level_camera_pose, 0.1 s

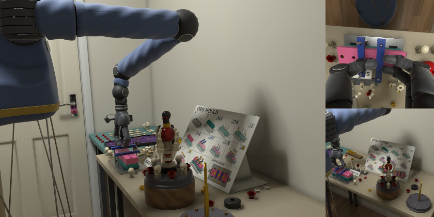R -206 422 1591, -1 100 -4, -39 3 92, 11, tips 0 -17 158, 15 17 159, -15 16 159. Base. Camera 505, -1 15 99, 100 5 0
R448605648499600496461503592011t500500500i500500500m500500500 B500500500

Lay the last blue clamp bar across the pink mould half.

R449608648500600496461503592000t500519488i500484491m500482489
